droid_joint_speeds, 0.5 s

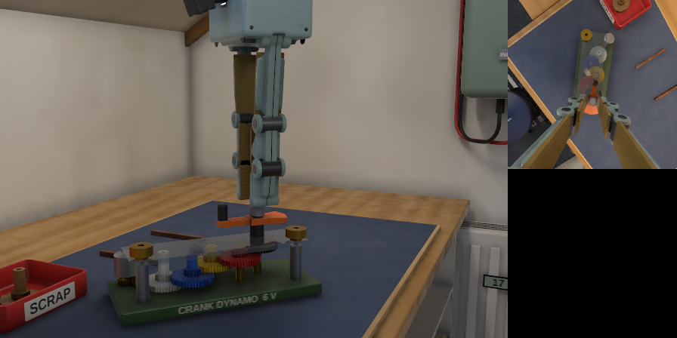R joints 11 46 93 0 41 120, 858 -159 138, 0 0 -100, 75 -66 0, 30. Torso joints 153. Camera 570 426 259, 44 -88 -16, -89 -45 0

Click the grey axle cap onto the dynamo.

[0.00, -0.24, 0.02, 0.00, 0.23, -0.01, 0.59, 0.000]
